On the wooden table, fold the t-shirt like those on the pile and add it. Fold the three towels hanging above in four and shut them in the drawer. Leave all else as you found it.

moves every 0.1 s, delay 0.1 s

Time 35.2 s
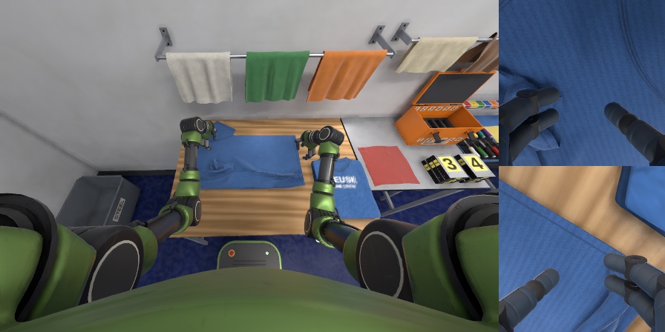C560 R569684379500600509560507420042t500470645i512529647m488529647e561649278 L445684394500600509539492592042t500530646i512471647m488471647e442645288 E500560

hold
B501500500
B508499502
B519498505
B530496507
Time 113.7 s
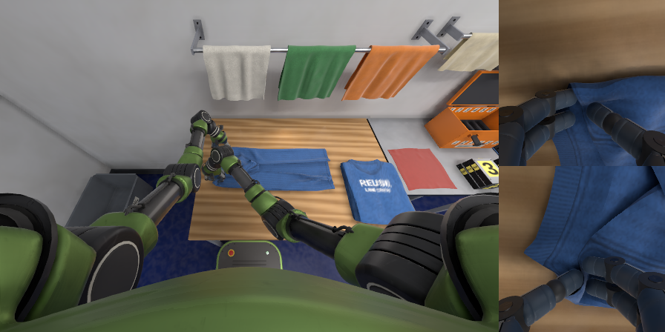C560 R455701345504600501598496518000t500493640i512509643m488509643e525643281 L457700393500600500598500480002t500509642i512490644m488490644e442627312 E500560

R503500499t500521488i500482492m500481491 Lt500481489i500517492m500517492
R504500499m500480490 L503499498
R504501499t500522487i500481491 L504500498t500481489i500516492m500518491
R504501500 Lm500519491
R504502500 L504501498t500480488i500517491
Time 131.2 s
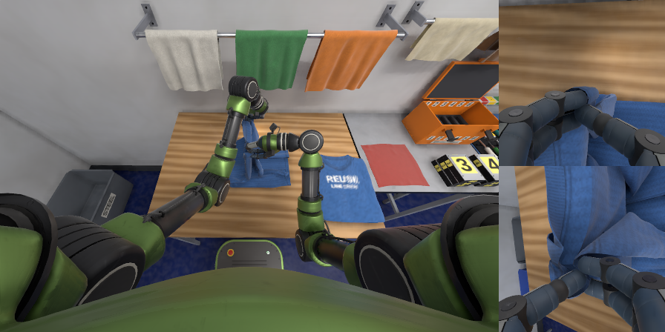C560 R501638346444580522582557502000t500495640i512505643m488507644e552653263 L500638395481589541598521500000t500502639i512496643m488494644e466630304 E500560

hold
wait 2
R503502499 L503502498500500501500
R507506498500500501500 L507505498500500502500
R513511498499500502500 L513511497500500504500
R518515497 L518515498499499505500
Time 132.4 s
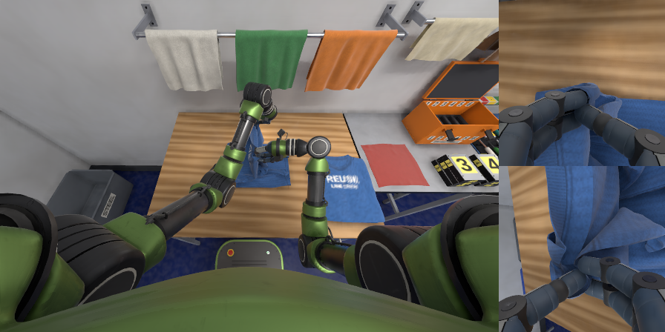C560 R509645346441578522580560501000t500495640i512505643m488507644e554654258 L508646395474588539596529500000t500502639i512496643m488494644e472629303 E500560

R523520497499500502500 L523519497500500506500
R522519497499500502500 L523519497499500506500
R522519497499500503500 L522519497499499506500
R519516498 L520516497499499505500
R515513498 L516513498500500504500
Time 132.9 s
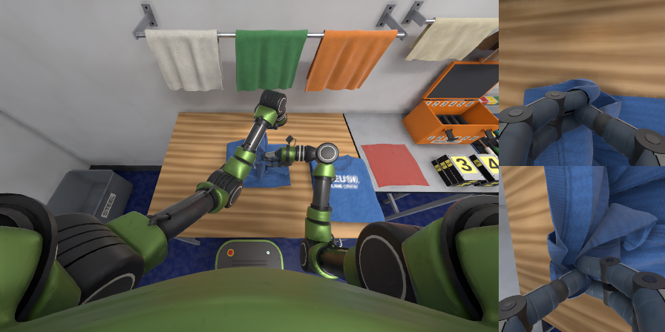C560 R518653345439576521578563500000t500495640i512505643m488507644e555654254 L517653394466586538593537500000t500502639i512496643m488494644e478627303 E500560

R509508498 L510508498
hold
hold
hold
L499499499500500500500
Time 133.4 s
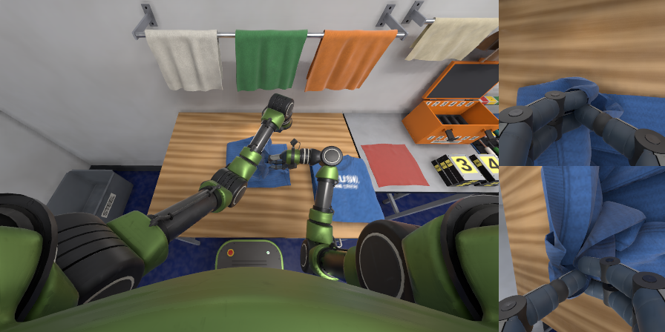C560 R522657345438575521577564500000t500495640i512505643m488507644e555654253 L521657394462585538591541500000t500502639i512496643m488494644e480625303 E500560

hold
hold
hold
R499499499500500501500
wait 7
R502500497 L502500497500500501500
R506501495 L506500495500500502500
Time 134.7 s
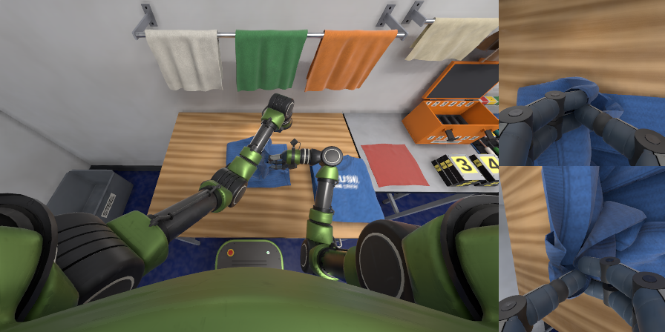C560 R522657345437575521576564500000t500495640i512505643m488507644e555654253 L521657394462585537591541500000t500502639i512496643m488494644e481625303 E500560

R511502492500500501500 L511502492501500503500
R514504490500500502500 L515504490501500504500
R516506489500500502500 L517506490501500505500
R517509489500500502500 L518509490501500505500
R517511491500500502500 L518511491501501505500
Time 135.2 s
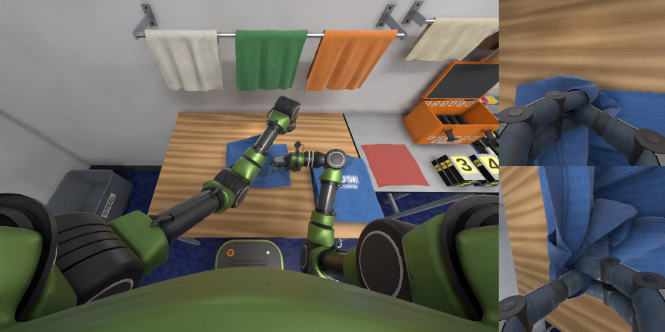C560 R526658342436574521575566500000t500495640i512505643m488507644e555654251 L526658391459583538590544500000t500502639i512496643m488494644e484624302 E500560

R517513492500500503500 L517513493501501505500
R516515495 L517514495501501505500
R515516496500500502500 L515516497502501505500
R513518498 L514518497502501505500
R511519498500500501500 L512519498502501505500
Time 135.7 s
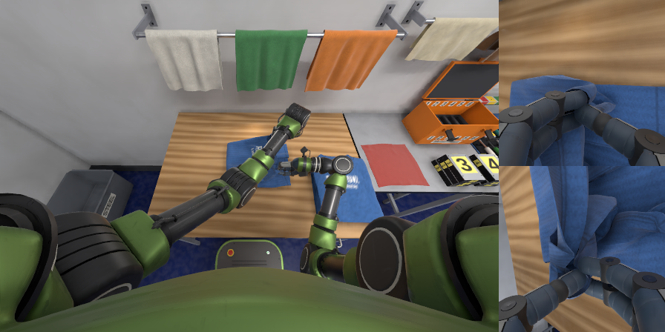C560 R533663340433572521573568500000t500495640i512505643m488507644e554655249 L532663389453579539586551500000t500502639i512496643m488494644e489621301 E500560

R510520499500500501500 L510519498501501505500
R509520499500500501500 L509520498501501504500
R508521499500500501500 L508521498501501504500
R508521499 L508521499501501503500
R507521499500500501500 L507521499501501503500
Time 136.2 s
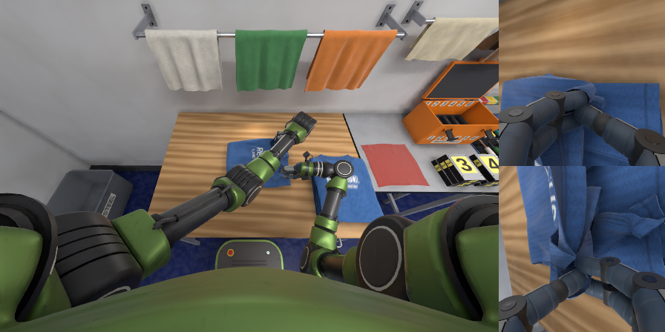C560 R537671340432570521572570500000t500495640i512505643m488507644e554655249 L537671389449576541583556500000t500502639i512496643m488494644e493617302 E500560

R506521499 L506521499501501503500
R505519499 L505518498501500503500
R504515499 L503515498501500502500
R502509499 L502509499
hold
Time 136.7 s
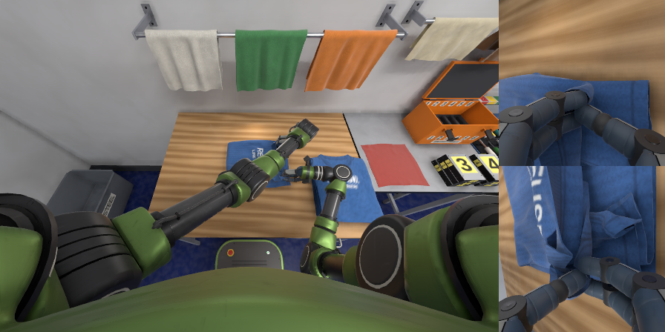C560 R539679340431569521571570500000t500495640i512505643m488507644e555654249 L539679389445573542580560500000t500502639i512496643m488494644e497611304 E500560

hold
hold
hold
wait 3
R500503498 L500502497
R502506496 L501506496t500481489i500517491m500519489
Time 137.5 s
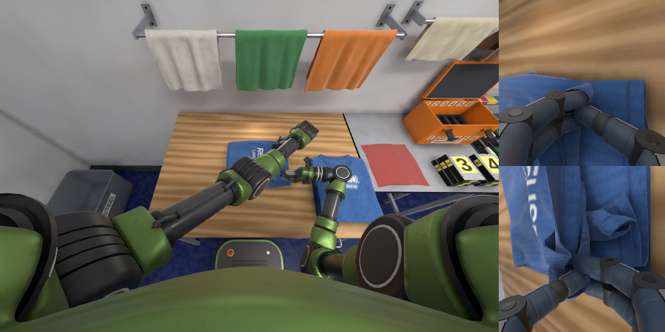C560 R540680340431570521571570500000t500495640i512505643m488507644e555654250 L540680389445573542580560500000t500502639i512496643m488494644e498610304 E500560

R503508495 L503509496t500483491i500515493m500517491
R504508495t500519489i500484492m500482491 L504509497t500485492i500514493
R504505497t500514493i500488494m500486494 L504505497t500491495i500510495m500512494
Rt500511495i500490496m500489495 Lt500504502i500499500m500496501
Rt500506498i500495498m500493498 Lt500514505i500490502m500487503
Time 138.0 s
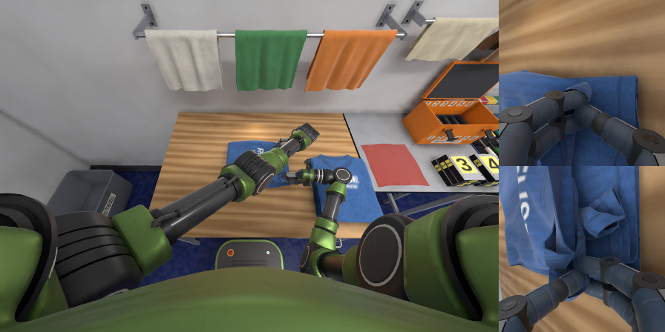C560 R541683339431570521571570500000t500495640i512505644m488507644e554655249 L541683389445572542580560500000t500502640i512495644m488498643e500605306 E500560

R500498499t500495503i500504501m500503501 L500499498t500515506i500490503m500488503
R500498499t500486504i500512502m500510502 Lt500517504i500487502m500488502
R501497499t500487505i500511503 L500498498t500507501i500494501m500494501
R502497499t500486503i500512502m500512502 L500498498t500506500i500494500m500493501e506482506
R502497499t500494501i500506501m500506501 L501498498e507481506
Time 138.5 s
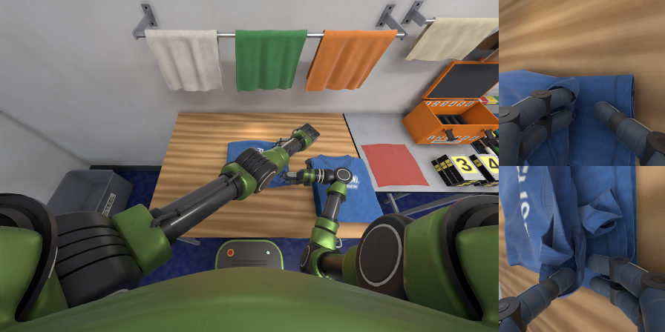C560 R542683339431570521571570500015t500483645i512516646m488515646e555654249 L542684389445572542580560500020t500520646i512482647m488483646e502602306 E500560

R503496499500500499500t500493500i500507500m500507500 L502496498500500499500t500505500i500494500m500493500e505484505
R504495499500500498500t500497500i500503500m500503500 L504495498499500498500t500503500i500496500m500495500e501494501
R506494499t500494500i500506500m500506500 L505493498499500497500t500505500i500494500m500494500e500499501
R507493499500500497500t500497500i500504500m500504500 L505492498499499497500i500496500
R507492499500500497500t500494500i500507500m500507500 L505492499500499497500t500506500i500494500m500494500e499503499
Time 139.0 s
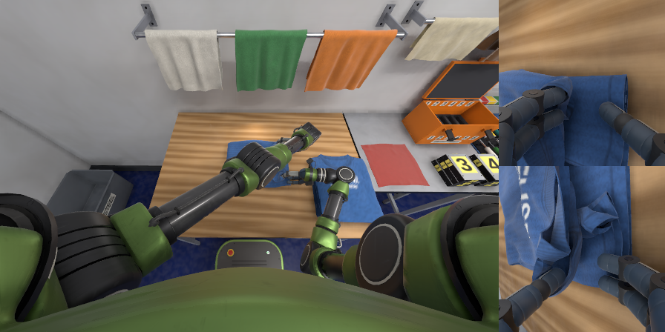C560 R544681339432571521572569500033t500474646i512524647m488524647e555654250 L544682388447574541581559500034t500526646i512475647m488475647e503598308 E500560

R507490499500500496500t500497500i500503500m500503500 L504491499499499496500t500503500i500497500m500496500e496511497
R505489499500501492500t500495500i500505500m500505500 L503490499497499492500t500505500i500495500m500495500e487529494
R503489499500503487500 L501488499494498488500e479536494
R501488499500504482500t500495500i500505500m500505500 L498487499492497484500t500504500i500496500m500496500e475536496
R499487499499504479500 L497485499491497481500t500503500i500497500m500497500
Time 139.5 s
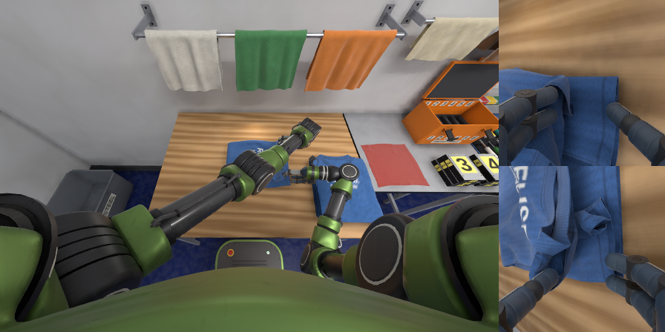C560 R546678339440577521579562498045t500468646i512531647m488531647e555654250 L546679389453580537586551500046t500532646i512469647m488469647e500605306 E500560

R499485500499504478500t500496500i500504500m500504500 L497483500491496480500t500504500i500496500m500496500
R500485500499504477500t500497500i500503500m500504500 L498482500490496479500i500496500m500496500
R500484500500505477500t500496500i500504500m500504500 L498481500490497479500t500504500i500496500m500496500
R499483500500505478500i500504500m500504500 L498480500490497480500i500497500m500496500
R498484500500504481500t500497500 L498481500492497482500
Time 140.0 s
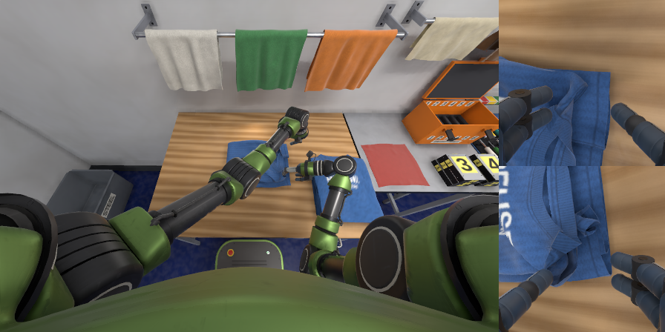C560 R547673339467591523593536493056t500463646i512536647m488536647e554655248 L546673389475594525597526499056t500537646i512464647m488464647e491615306 E500560

R498487500500503485500 L497484500493498486500
R499491500500502490500t500499500 L498489500496498491500t500501500i500499500
hold
L499497499499500498500
L499499499
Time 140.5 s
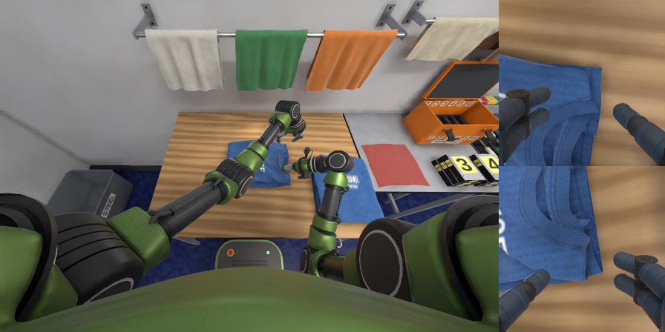C560 R548669339483596524597520490060t500461646i512538647m488538647e554655248 L546669389489598518599511500060t500539646i512462647m488462647e486617307 E500560

L499499499
hold
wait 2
R497502499498501499500 L497502500499498499500i500499500
R495505500496503498500t500499500i500501500m500501500 L495506501498497499500t500502500i500498500m500499500
R491510501493505496500 L492511503495495498500
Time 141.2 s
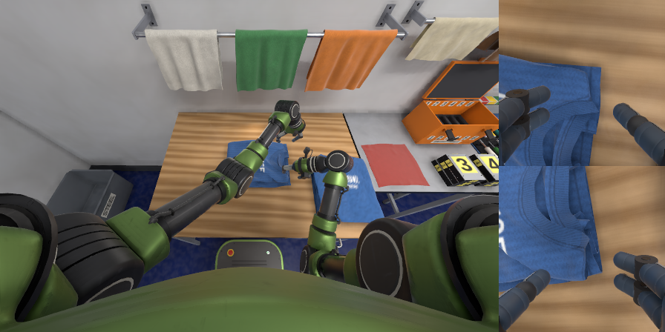C560 R547669339484596523597519489060t500461646i512538647m488538647e554655248 L546669389490598517599510501060t500539646i512462647m488462647e485617308 E500560

R489515502490507495500t500498500i500502500m500502500 L490515504494494497500t500502500i500498500m500498500
R488517503488509494500t500498500m500502500 L489517505492493497500
R488518503487510494500t500497500i500503500m500503500 L490518505491492496500t500502500i500498500m500497500
R490518503486510493500t500498500 L491517504491492496500i500498500m500498500
R492517502487510493500 L493517503491492496500
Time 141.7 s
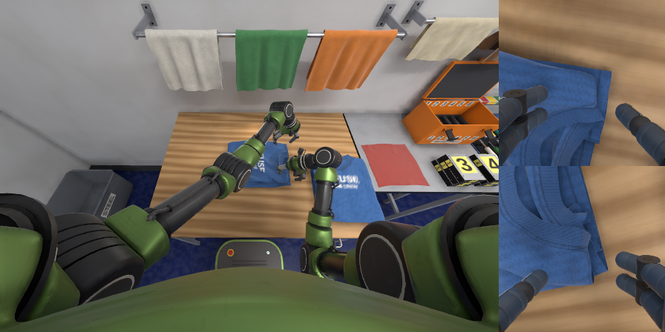C560 R544676340492599511597510477065t500458646i512540647m488541647e554654250 L543676391492599507599507508065t500542646i512460647m488459647e484614311 E500560

R495518501490507495500 L495518501494494497500
R497519500 L497519500
R498518499 L498518499
R499515499 L499514498
R499509499
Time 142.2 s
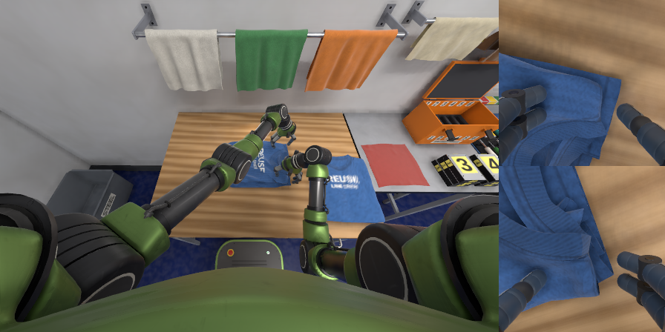C560 R543683341498600500595502469067t500458646i512541647m488541647e554654253 L542683391495600499599505514066t500542646i512459647m488459647e484608315 E500560

R499505499 L498504498
hold
hold
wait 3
R499501499 L499501498
R499502499 L499502499
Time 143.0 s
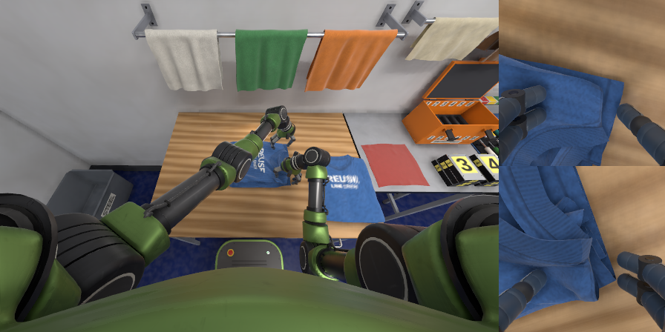C560 R543685341498600500595502469067t500458646i512541647m488541647e554654252 L542685391495600500599505514066t500542646i512459647m488459647e484607316 E500560

R499505499 L499504499
R499506499 L499505499
R500508499 L499507498
R500508499 L498508498e508468515
R500508499 L498508497e507469513
